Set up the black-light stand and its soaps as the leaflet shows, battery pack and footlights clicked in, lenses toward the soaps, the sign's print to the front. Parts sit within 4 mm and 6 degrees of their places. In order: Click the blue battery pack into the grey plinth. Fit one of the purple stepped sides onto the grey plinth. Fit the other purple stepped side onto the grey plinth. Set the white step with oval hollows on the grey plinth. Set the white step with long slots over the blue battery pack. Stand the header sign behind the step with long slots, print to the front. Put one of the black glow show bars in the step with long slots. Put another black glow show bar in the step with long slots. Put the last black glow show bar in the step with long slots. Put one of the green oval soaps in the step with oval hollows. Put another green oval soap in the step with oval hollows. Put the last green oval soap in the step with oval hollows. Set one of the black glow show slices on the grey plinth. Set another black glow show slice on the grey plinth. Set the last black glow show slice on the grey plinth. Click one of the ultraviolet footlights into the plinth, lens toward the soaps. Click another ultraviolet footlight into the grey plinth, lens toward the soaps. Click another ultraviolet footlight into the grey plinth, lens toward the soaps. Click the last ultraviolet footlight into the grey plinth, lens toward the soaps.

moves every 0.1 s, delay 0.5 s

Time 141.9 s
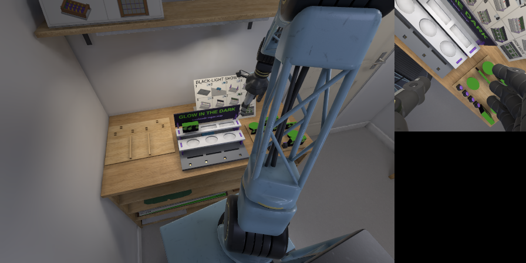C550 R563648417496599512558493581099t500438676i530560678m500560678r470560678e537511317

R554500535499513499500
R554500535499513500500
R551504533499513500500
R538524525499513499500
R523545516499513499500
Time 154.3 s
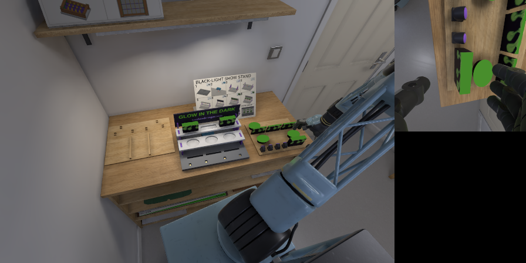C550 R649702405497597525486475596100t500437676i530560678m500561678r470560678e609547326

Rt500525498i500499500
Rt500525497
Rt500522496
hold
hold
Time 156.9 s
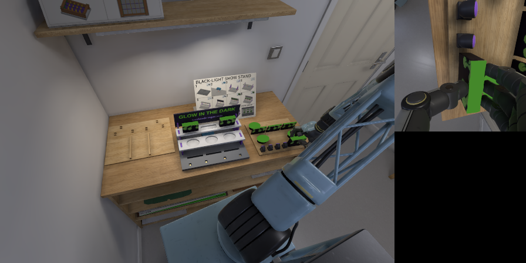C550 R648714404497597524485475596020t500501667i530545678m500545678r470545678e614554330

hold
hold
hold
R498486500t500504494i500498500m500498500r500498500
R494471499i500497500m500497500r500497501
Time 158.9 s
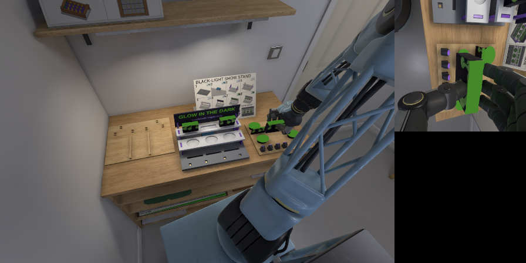C550 R596671399496596529484471594019t500499666i530541678m500541678r470541678e573517311

R444497514502499501500
R449499514503498501500e488500507
R456499513e493501507
R461499512e495502509
R461500512e491502510
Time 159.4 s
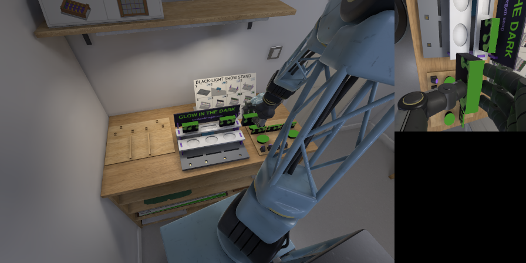C550 R564663403495595532483468593019t500499666i530541678m500541678r470541678e553510307

R460500512501500500500e487502510
R460500511502499500500e485502510
R464503510503499501500
R471513508
R478521506502499501500
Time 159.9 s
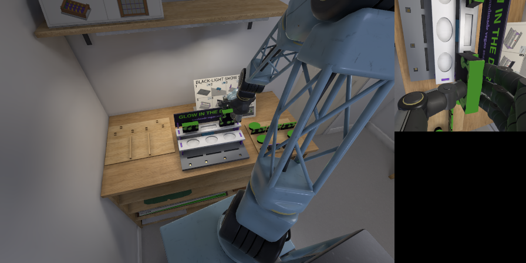C550 R538662411494594534482466592019t500499666i530541678m500541678r470541678e546510311

R481525505502499500500e490510525
R488534503e486513532
R496545501
R500543500
R501531499
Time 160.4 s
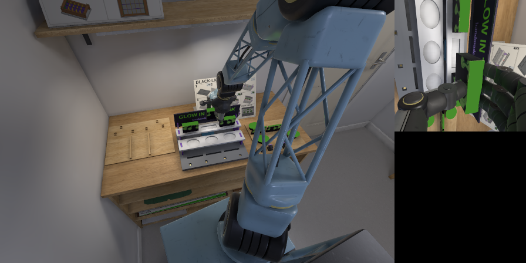C550 R520666417493593536481463591019t500499666i530541678m500541678r470541678e538512318

R501515498501500500500
hold
hold
hold
R500501502503500501500
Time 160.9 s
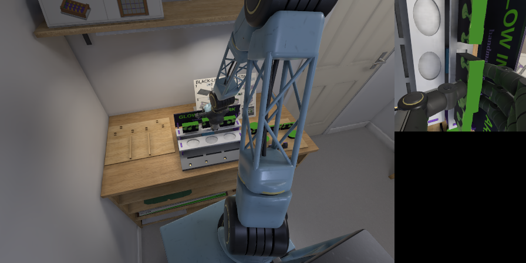C550 R515686418493592537481462590019t500499666i530541678m500541678r470541678e531520336

R499503504506500502500
R499504503507499502500
R498503503507499501500
R500501502505500501500
hold
R501499500
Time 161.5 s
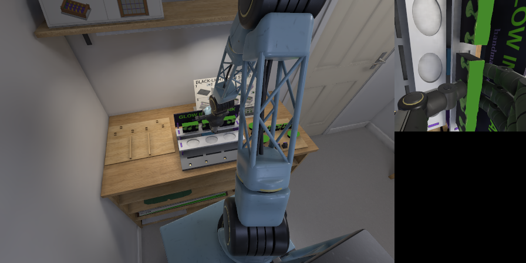C550 R516689418492591540481460589019t500499666i530541678m500541678r470541678e529522340

hold
hold
R500500500
R500501500
R500502500
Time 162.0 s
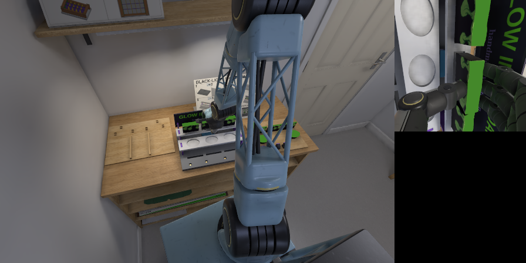C550 R515690420490587548481451585019t500499666i530541678m500541678r470541678e526523342

R500502500
R500502499
R500502499
R500502498
R500501498
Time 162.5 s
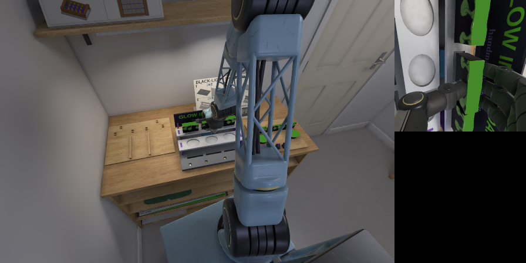C550 R515691420490587548481451585019t500499666i530541678m500541678r470541678e526524342

R500500497
R500499498499500500500
R500500501496500499500
R499501504493500498500
R499502505492500498500
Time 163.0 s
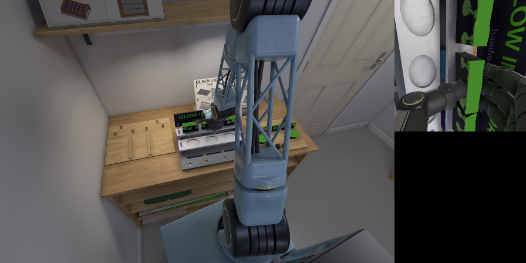C550 R515692419490587548482451585019t500499666i530541678m500541678r470541678e526524344

R499501505492500498500
R500502503
R500503501
R500499500
hold
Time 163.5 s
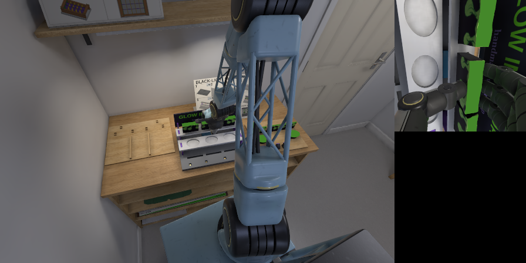C550 R515692419491590543481456588019t500499666i530541678m500541678r470541678e526524344

hold
hold
hold
hold
Rt500499503i500507500m500506500r500506500
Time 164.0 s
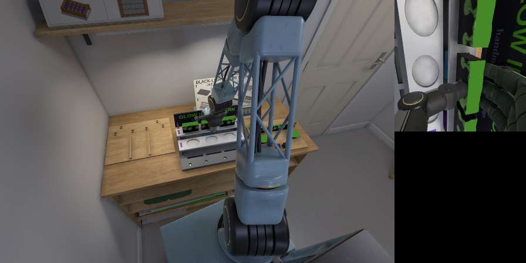C550 R515693421493593536480463591019t500499666i530541678m500541678r470541678e529525345

Rt500498506i500512500m500511500r500511500
Rt500499505i500514500m500513500r500513500
Rt500497505i500507500
Rt500496504i500498500m500499500r500499500
Rt500496502i500494500m500495500r500495500
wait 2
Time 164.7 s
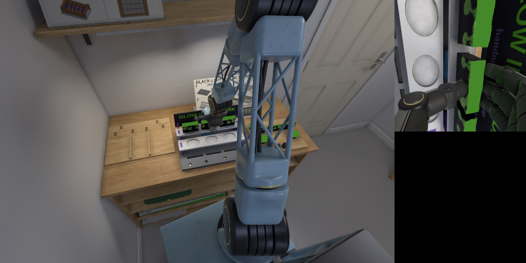C550 R515693421492593536480463591024t500498668i530547678m500546678r470546678e529525345

Ri500499500
hold
hold
hold
hold
